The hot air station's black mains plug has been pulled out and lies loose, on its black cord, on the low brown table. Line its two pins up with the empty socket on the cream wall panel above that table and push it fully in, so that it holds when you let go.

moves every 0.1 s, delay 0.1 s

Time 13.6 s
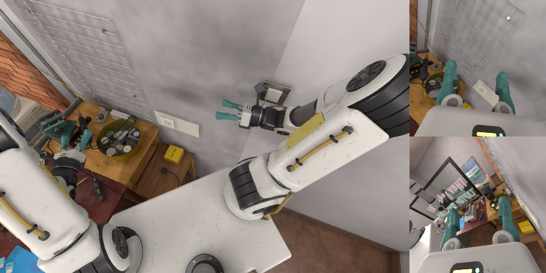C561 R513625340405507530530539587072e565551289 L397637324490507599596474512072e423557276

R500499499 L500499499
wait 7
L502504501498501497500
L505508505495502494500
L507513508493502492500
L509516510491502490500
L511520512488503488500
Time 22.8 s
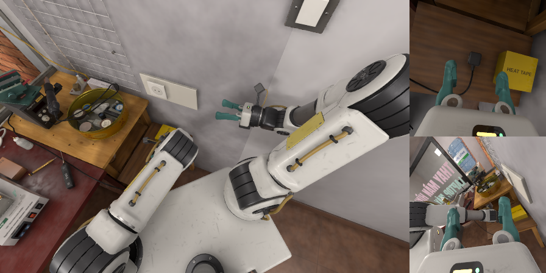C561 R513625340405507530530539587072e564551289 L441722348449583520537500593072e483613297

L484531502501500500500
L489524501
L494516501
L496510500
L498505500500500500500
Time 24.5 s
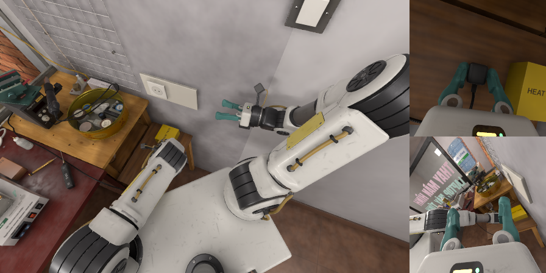C561 R513625340405507530530539587072e565551289 L434737350448583521536499593032e475629297

Le503502498
hold
L500492500e507496498
L499481501501501500500
L500468503504503497500
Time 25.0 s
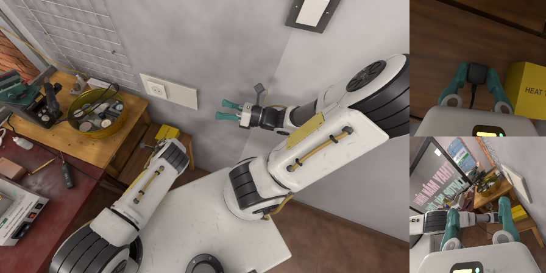C561 R513625340405507530530539587072e565551289 L434735350448583521537499593032e477629297

L502456505508507494500
L502450507511510493500
L502452508513512494500
L502458510514512496500
L502462511515511498500
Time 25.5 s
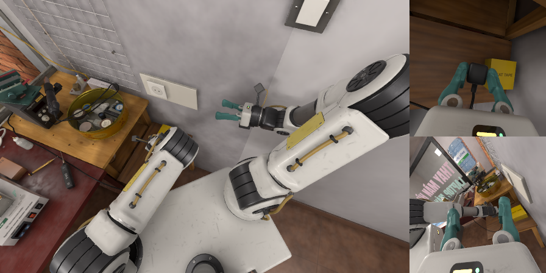C561 R513625340405507530530539587072e565551289 L435713353461582543550479584032e484608297

L502465512516511499500
L502467512516512501500e517500487
L502470512516512503500e515507488
L502472512516512504500e517514487
L502475511515512505500e515520486
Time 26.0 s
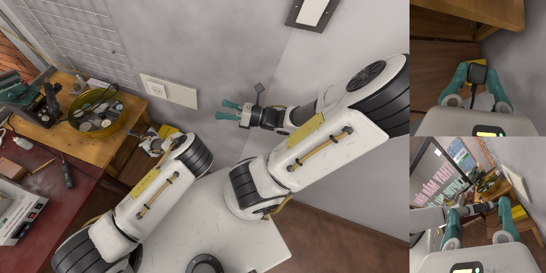C561 R513625340405507530530539587072e564551289 L436696360473566570565460564032e493605290

L503475511515513506500
L503478510515512507500
L503479510515512508500
L502481509514511509500e501515497
L503482508514511509500e495505505
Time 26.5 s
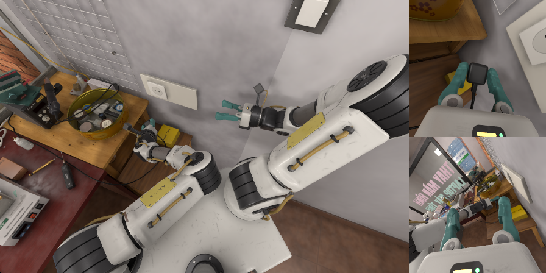C561 R513625340405507530530539587072e565551289 L438684365484543589582456536032e499616284

L502483508514511509500e492500509
L502484507514511509500e490504509
L503485507514510509500e489507509
L503486506514510509500e489507509
L503487506514510509500e489513507
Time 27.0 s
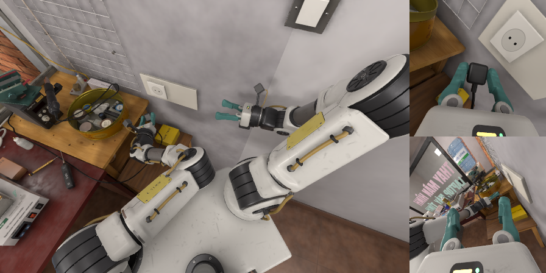C561 R513625340405507530530539587072e565551289 L440676370496518598593465510032e495617287

L503487506515510509500e488514507
L502488505516509508500e485513509
L502489504515509507500e484510510
L503489503516509507500e482511510
L503489503516509507500e480513510
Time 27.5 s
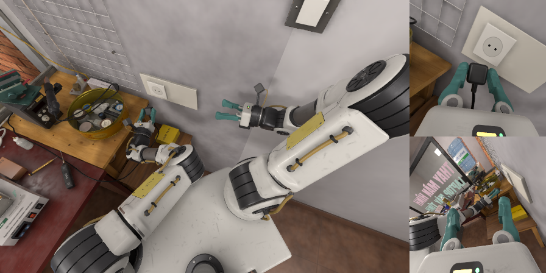C561 R513625340405507530530539587072e565551289 L441670373512492599597480486032e488623292

L502490503517509506500e480514508
L502491502517509505500e478515508
L502492501517508503500e477512508
L502493500515506502500e478511507
L501495499512505501500e483509504
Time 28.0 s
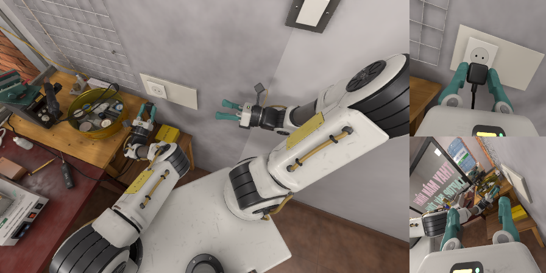C561 R513625340405507530530539587072e564551289 L443665375528465589595495468032e477629296

L500497499509504500500e485506504
L499498499506503500500
L500498499
hold
hold
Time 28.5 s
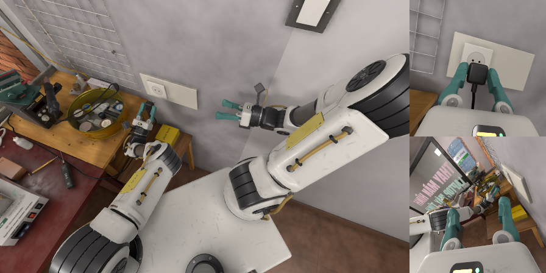C561 R513625340405507530530539587072e564551289 L443664375533455583593500463032e471632298

hold
L500498500501500500500
L501494503503500499500
L502491506506500498500
L504489510508500497500
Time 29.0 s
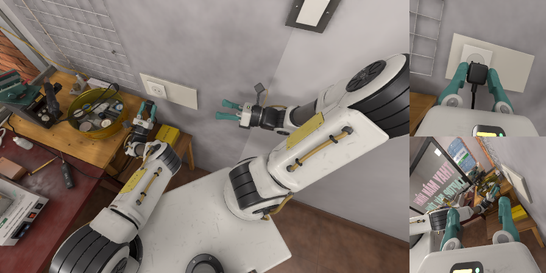C561 R513625340405507530530539587072e564551289 L443664375533453582593500463032e471632298

L505489512509499496500
L505492512507499497500
L504495512505500498500
L504497510
L504498508
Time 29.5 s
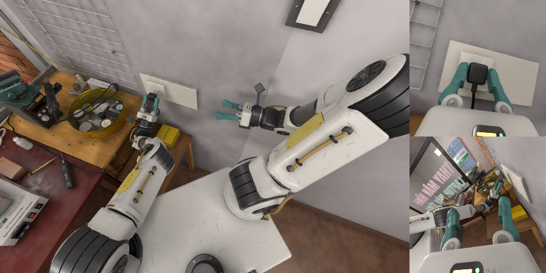C561 R513625340405507530530539587072e564551289 L446659383529441575593500464032e465634299

L504499507
L502499506
L501498504e494498502
hold
hold
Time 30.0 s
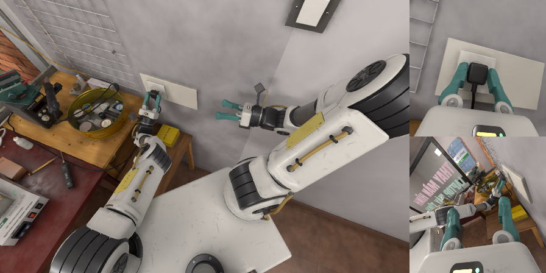C561 R513625340405507530530539587072e565551289 L447659386530441575593500463032e463635299

hold
L502499504
L503498507
L504498509
L504498509
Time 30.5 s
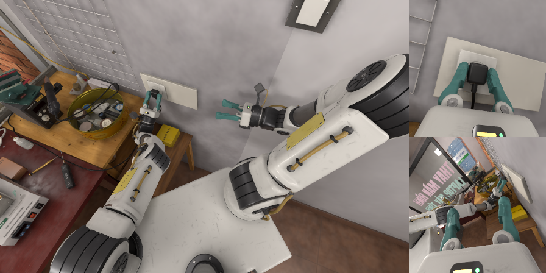C561 R513625340405507530530539587072e565551289 L448660387530441575593500464032e462635299

L504499510
L505498512
L505498513
L505498511
hold
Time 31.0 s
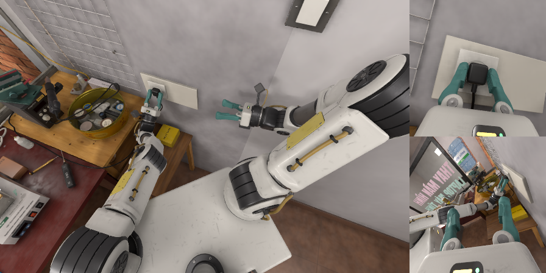C561 R513624341405507530530539587072e565551290 L449660390530440574593501463032e459637300

hold
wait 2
L503498507
L501498502
L500498499
L500498497
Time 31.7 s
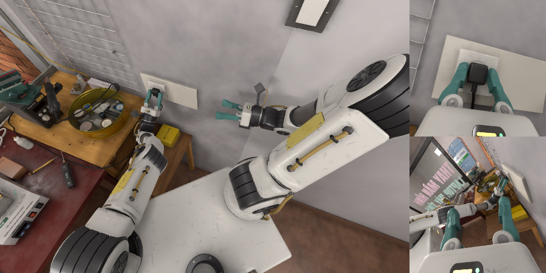C561 R513625341405507530530539587072e565551290 L449660389529440575593500464032e460637300

R500499498
hold
L499498497
R499499497
L500498498
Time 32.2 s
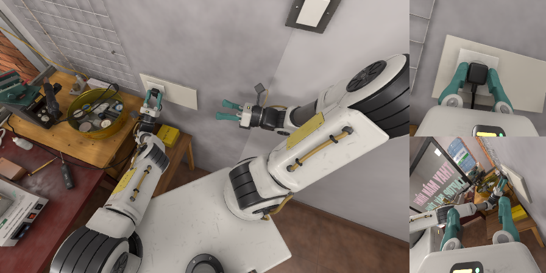C561 R513625340405507530530539587072e565551288 L448660388530441575593500464032e461635299

hold
hold
hold
L500498498500500500539
hold
hold
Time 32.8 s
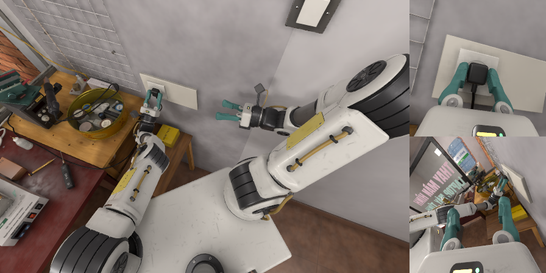C561 R513625340405507530530539587072e565551288 L448660388530441575593500464032e461635299

hold
hold
hold
L499500499
L496500492499500500500
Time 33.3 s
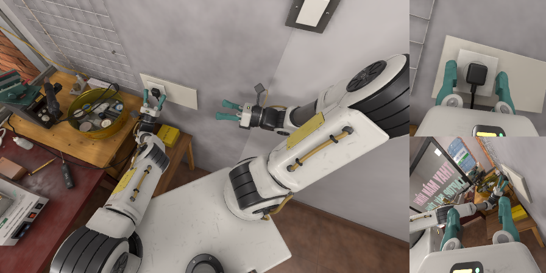C561 R513625340405507530530539587072e565551289 L449659388530441575593500464071e461635299

L493500483496500501500
L491500476491500504500
L491500473486500506500
L489500471484500506500
L488500471483500506500
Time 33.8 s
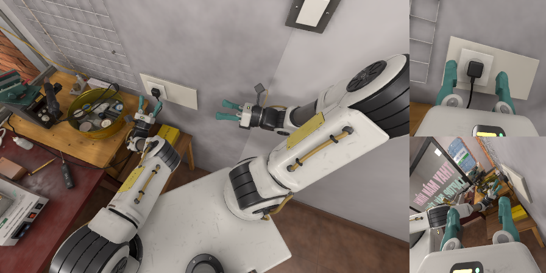C561 R513625340405507530530539587072e565551289 L445660379533456583593500464071e470629299

L488501470483500507500
L489501471483500507500
L490501475486500506500
L492500481489500504500
L495500489494500502500
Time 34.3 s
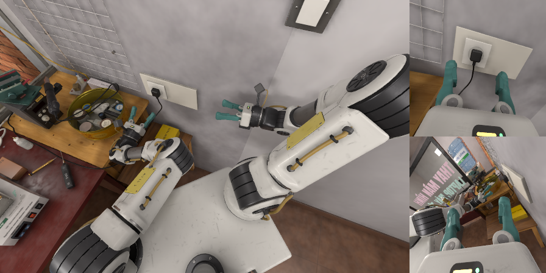C561 R513625340405507530530539587072e565551289 L439661365536485592593500464071e480622297

hold
hold
L499499499500500500500
hold
L500499498
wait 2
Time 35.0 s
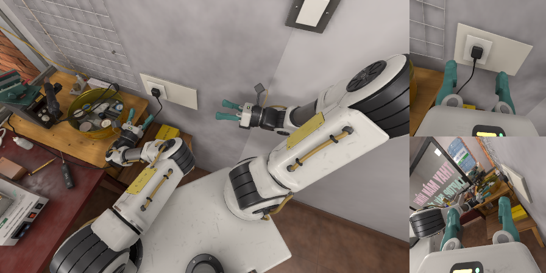C561 R513625340405507530530539587072e565551289 L439662363536489593593500464071e482622296

hold
hold
hold
hold
hold
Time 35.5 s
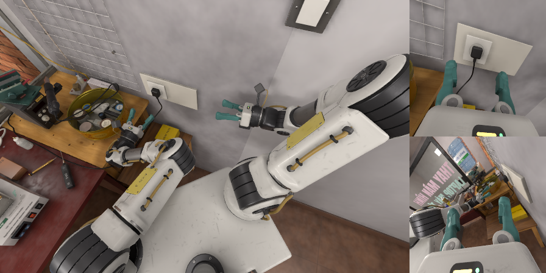C561 R513625340405507530530539587072e565551289 L439662363536489593593500464071e482622296

hold
hold
hold
hold
hold
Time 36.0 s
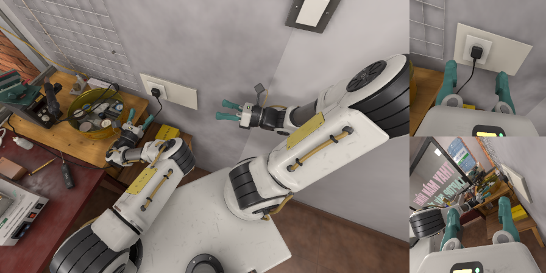C561 R513625340405507530530539587072e565551289 L439662363536489593593500464071e482622296

done
